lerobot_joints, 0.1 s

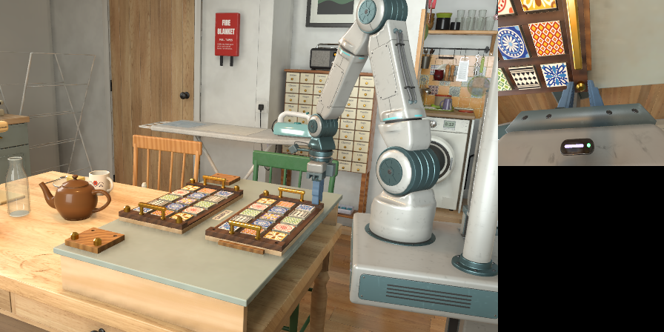R joints 45 14 -1 141 0 25 -35, 278 -225 152, 0 0 -100, -20 -98 0, 25. Torso joints 516. Base. Camera 201 1093 556, 21 -95 -23, -97 -23 4
{"j1.pos": 44.8, "j2.pos": 14.1, "j3.pos": -0.9, "j4.pos": 140.6, "j5.pos": 0.1, "j6.pos": 25.2, "j7.pos": -34.5, "grip.pos": 23, "t1.pos": 515.8, "forward.pos": 0.0, "left.pos": 0.0, "turn_left.pos": 0.0}

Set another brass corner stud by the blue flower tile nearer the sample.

{"j1.pos": 44.8, "j2.pos": 12.4, "j3.pos": -1.0, "j4.pos": 140.4, "j5.pos": 0.1, "j6.pos": 27.1, "j7.pos": -34.5, "grip.pos": 23, "t1.pos": 515.9, "forward.pos": 0.0, "left.pos": 0.0, "turn_left.pos": 0.0}
